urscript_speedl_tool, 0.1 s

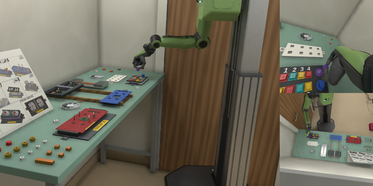R 0 390 1872, -12 99 -9, -67 -1 75, 6, tips 18 32 106, 18 61 108, 7 45 63, -10 43 56. Base. Camera 454, 1 28 96, 100 -3 0

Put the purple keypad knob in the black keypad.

speedl(in_tool([0.016, -0.001, 0.046, 0.03, 0.02, -0.07]), a=5)
rq_move(255)
set_thumb([0.000, 0.000, 0.000])
set_index([0.000, 0.000, 0.000])
set_middle([0.000, 0.000, 0.000])
set_ring([0.000, 0.000, 0.000])
set_base([0.000, 0.000, 0.00])
